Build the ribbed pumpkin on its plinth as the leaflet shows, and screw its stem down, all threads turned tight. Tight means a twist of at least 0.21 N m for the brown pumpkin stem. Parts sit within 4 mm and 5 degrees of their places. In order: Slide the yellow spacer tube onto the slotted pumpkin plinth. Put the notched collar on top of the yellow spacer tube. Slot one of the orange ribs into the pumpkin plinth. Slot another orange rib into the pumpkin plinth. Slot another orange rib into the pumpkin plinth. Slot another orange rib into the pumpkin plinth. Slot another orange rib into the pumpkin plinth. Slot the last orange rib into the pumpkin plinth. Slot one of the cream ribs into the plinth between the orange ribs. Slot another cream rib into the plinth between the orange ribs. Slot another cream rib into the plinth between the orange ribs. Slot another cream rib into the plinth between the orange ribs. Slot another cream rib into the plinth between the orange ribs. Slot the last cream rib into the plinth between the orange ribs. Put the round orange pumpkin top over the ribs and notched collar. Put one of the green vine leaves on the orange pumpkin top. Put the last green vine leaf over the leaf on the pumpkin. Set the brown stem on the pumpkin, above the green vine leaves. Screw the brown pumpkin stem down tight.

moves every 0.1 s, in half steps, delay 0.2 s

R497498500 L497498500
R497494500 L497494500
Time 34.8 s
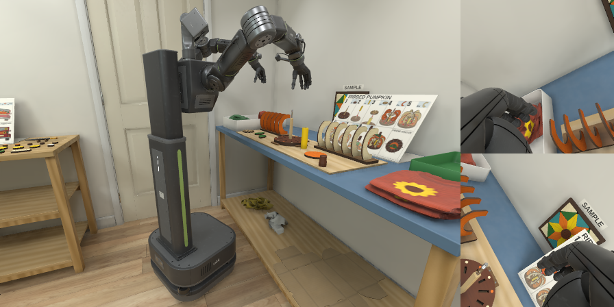C517 R584496517500600500571500570081t513490603i518589604m503590605r489590602l476588586e524451439 L548485603500600500429500430080t513510603i518411604m503410605r489410602l476412586e459433613

R497486500e503488500 L497486500e502488499
R496472501e503474500 L496474501e502474499
R496458501e503460500 L496460501e503460500
R496446501e501452502 L496446501e502452499
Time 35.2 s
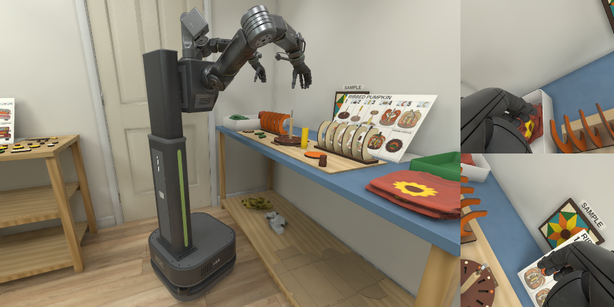C517 R584495517500600500571500570081t513490603i518589604m503590605r489590602l476588586e524451439 L549483603500600500429500430080t513510603i518411604m503410605r489410602l476412586e459433612

R497436500e501450502 L497434500e502450499
R497438500e501450502 L497438500e502450499
R497444500e503452500 L496444498e502450499
R497448500e503450500 L496450501e502450499
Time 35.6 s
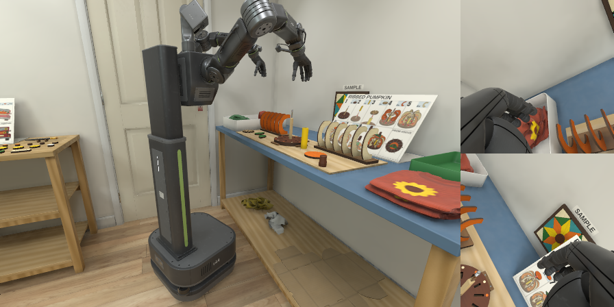C517 R584485517500600500571500570081t513490603i518589604m503590605r489590602l476588586e524443439 L548474603500600500429500430080t513510603i518411604m503410605r489410602l476412586e459425612

R497448500e501450502 L496450501e502450499
R496450501e501450502 L496452501e503452500
R496450501e503452500 L497450500e503452500
R496448501e503450500 L497446500e503450500
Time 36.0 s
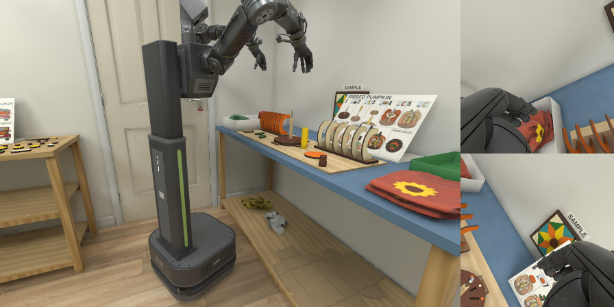C517 R584476517500600500571500570081t513490603i518589604m503590605r489590602l476588586e524434439 L548465603500600500429500430080t513510603i518411604m503410605r489410602l476412586e459415612

R497448500e503448500 L497446500e503450500
R497446500e501448502 L496446498e502448499
R496448498e501450502 L494448499e502450499
R496448498e501452502 L496450501e502452499
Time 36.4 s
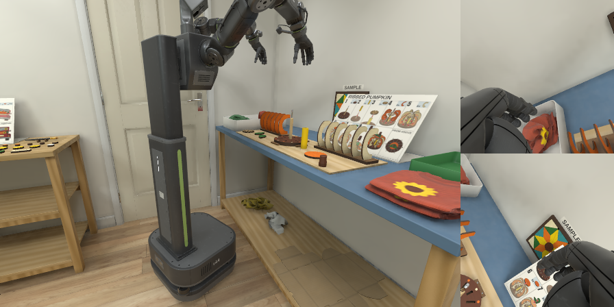C517 R584467517500600500571500570081t513490603i518589604m503590605r489590602l476588586e524425439 L549455603500600500429500430080t513510603i518411604m503410605r489410602l476412586e459406612

R496450501e503452500 L496450501e503454500
R496452501e503452500 L497454500e503452500
R496462501e503452500 L497462500e504454502
R497474500e503466500 L497476500e503468500
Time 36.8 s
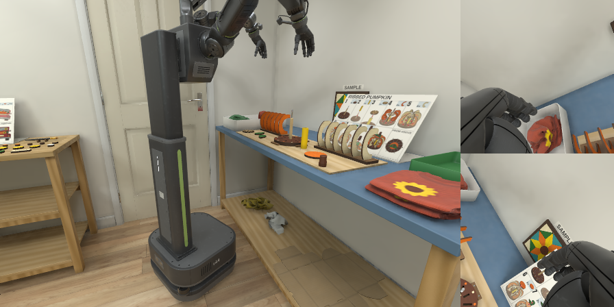C517 R584458517500600500571500570081t513490603i518589604m503590605r489590602l476588586e524416439 L548447603500600500429500430080t513510603i518411604m503410605r489410602l476412586e459397612

hold
hold
hold
hold
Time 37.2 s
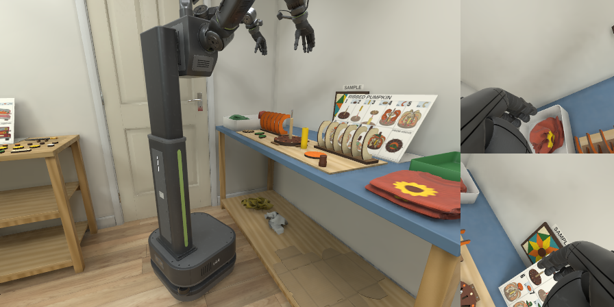C517 R584454517500600500571500570081t513490603i518589604m503590605r489590602l476588586e524409439 L548443603500600500429500430080t513510603i518411604m503410605r489410602l476412586e460391613

B500496497
B501489491
B501480484
B501472477
B501464471
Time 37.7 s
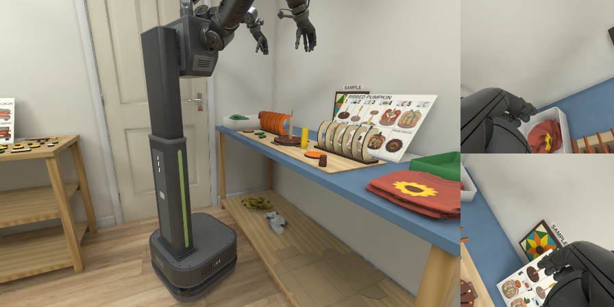C517 R585453513500600500572500569081t513490603i518589604m503590605r489590602l476588586e524409436 L551443600500600499428500431080t513510603i518411604m503410605r489410602l476412586e462391611

B501457466
B501452462
B501449458
B501447456
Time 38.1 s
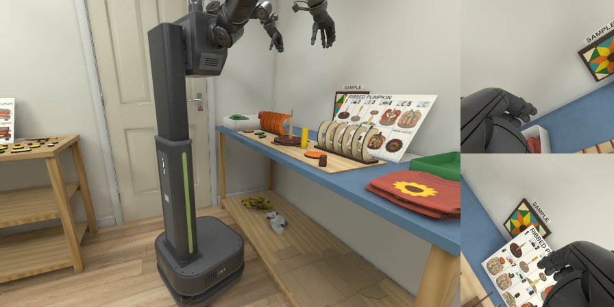C517 R596454487500600500579500562081t513490603i518589604m503590605r489590602l476588586e527409419 L571443577500600500421500438080t513510603i518411604m503410605r489410602l476412586e480391598

B501445456
B501445456
B501447457
L494498502 B501451460
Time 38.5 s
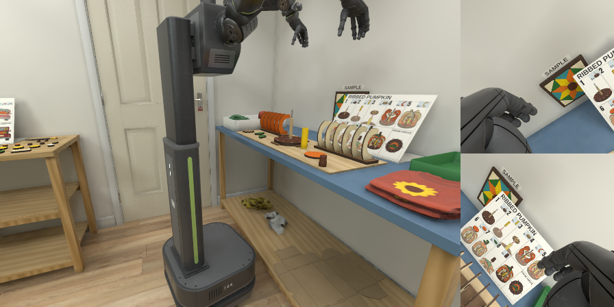C517 R606454449500600500586500551081t513490603i518589604m503590605r489590602l476588586e529409392 L593443542500600500414500449080t513510603i518411604m503410605r489410602l476412586e506391575

B501455463
B501460468
B501467474
B501475480
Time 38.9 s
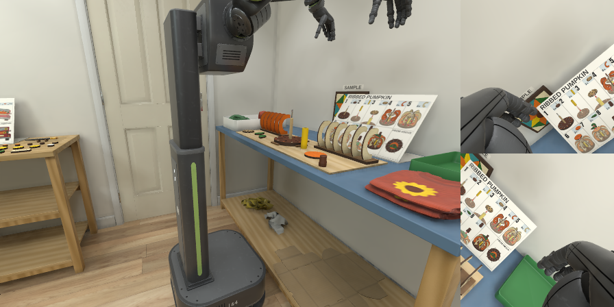C517 R611454414500600500592500540081t513490603i518589604m503590605r489590602l476588586e527409366 L609443508500600500408500460080t513510603i518411604m503410605r489410602l476412586e527391552

B501484486
B500492493
hold
hold
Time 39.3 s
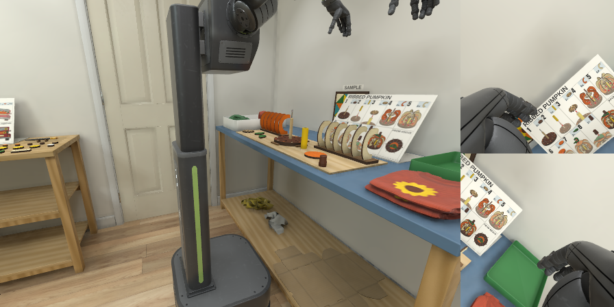C517 R611454398500600500594500535081t513490603i518589604m503590605r489590602l476588586e525409353 L615443492500600500406500465080t513510603i518411604m503410605r489410602l476412586e537391538

hold
hold
hold
hold
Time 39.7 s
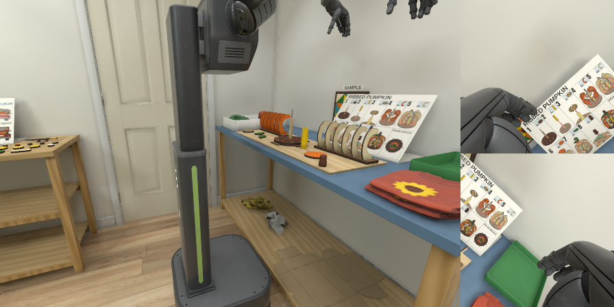C517 R611454399500600500594500535081t513490603i518589604m503590605r489590602l476588586e525409352 L614443493500600500406500465080t513510603i518411604m503410605r489410602l476412586e537391537

hold
hold
hold
hold
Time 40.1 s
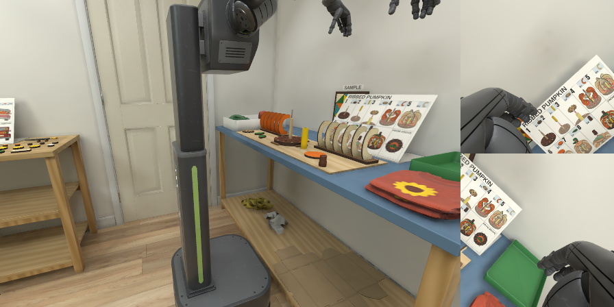C517 R611454398500600500594500535081t513490603i518589604m503590605r489590602l476588586e525409352 L615443492500600500406500465080t513510603i518411604m503410605r489410602l476412586e537391537

hold
hold
hold
Ri501500500r500489501l500497502
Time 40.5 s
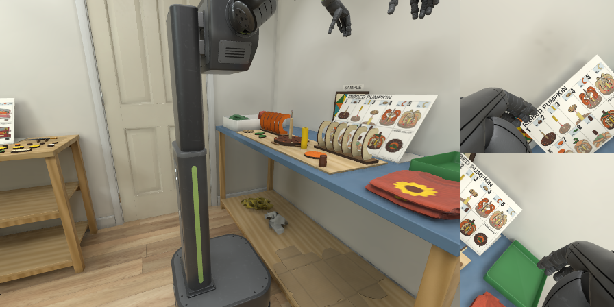C517 R611454399500600500594500535081t513490603i518589604m503590605r489590602l476588586e525409352 L615443492500600500406500465080t513510603i518411604m503410605r489410602l476412586e537391537

Rm501500500r500467495l501480506
Ri502500500m502500500r501448474l505453495
Rr502456458l506448471
Rr502477459l504466461
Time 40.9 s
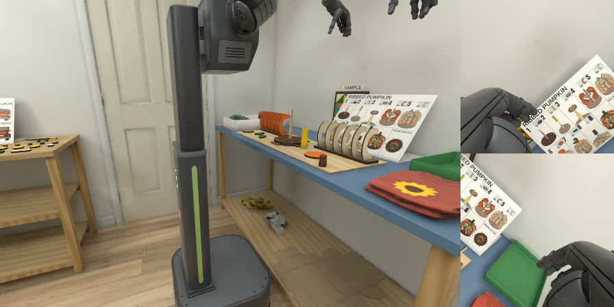C517 R611454399500600500594500535081t513490603i519589604m504590605r489568601l477576591e525409352 L614443492500600500406500465080t513510603i518411604m503410605r489410602l476412586e537391537

Rr500495476
Rr500500492
Rt500501500i500497501m500499500r500500498l501501495
R495504509t500506501i500491501m500493500
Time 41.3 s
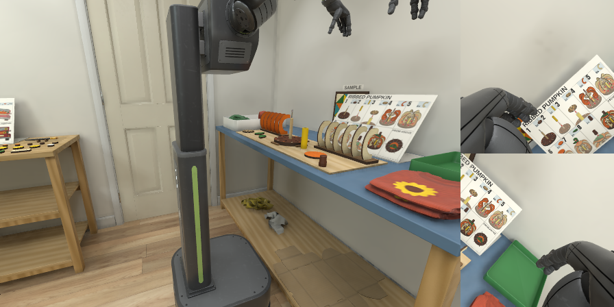C517 R611454398500600500594500535081t513489603i520589604m505590605r491534557l482532554e525409352 L615443492500600500406500465080t513510603i518411604m503410605r489410602l476412586e537391537

R493514521503498500500t500511501i500486501m500488500
R489532544504494502500t500515501i500488500m500488500l500500499
R486550567507492502500t500513500i500491500m500488500
R482566588508490504500t500505500i500496500m500495500
